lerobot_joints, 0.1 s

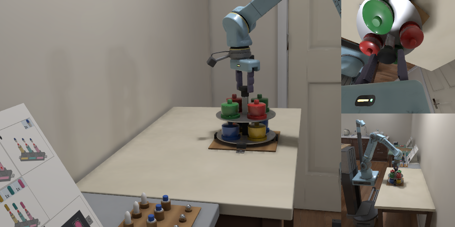R joints 21 18 -2 106 -17 66 96, 474 -175 1033, 0 0 -100, 67 -74 0, 47. Torso joints 489. Base. Camera 265 1160 1287, 31 -92 -24, -95 -30 -6
{"j1.pos": 21.3, "j2.pos": 17.8, "j3.pos": -2.0, "j4.pos": 106.3, "j5.pos": -17.4, "j6.pos": 65.9, "j7.pos": 96.4, "grip.pos": 66, "t1.pos": 488.7, "forward.pos": 0.0, "left.pos": 0.0, "turn_left.pos": 0.0}

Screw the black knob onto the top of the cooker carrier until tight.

{"j1.pos": 25.9, "j2.pos": 18.1, "j3.pos": 5.4, "j4.pos": 105.7, "j5.pos": -20.3, "j6.pos": 66.2, "j7.pos": 72.7, "grip.pos": 66, "t1.pos": 488.0, "forward.pos": 0.0, "left.pos": -0.2, "turn_left.pos": 0.0}
